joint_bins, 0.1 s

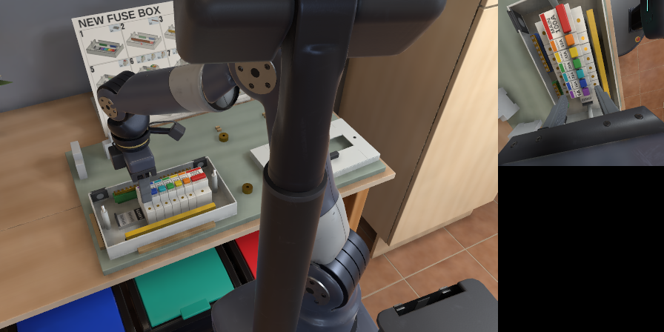R joints -36 24 93 0 63 121, 388 243 111, 0 0 -100, -100 -9 0, 53. Torso joints 523. Camera -290 292 806, 66 -28 -70, -36 -93 3

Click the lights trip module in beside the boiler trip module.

132 130 115 128 139 108 123 128
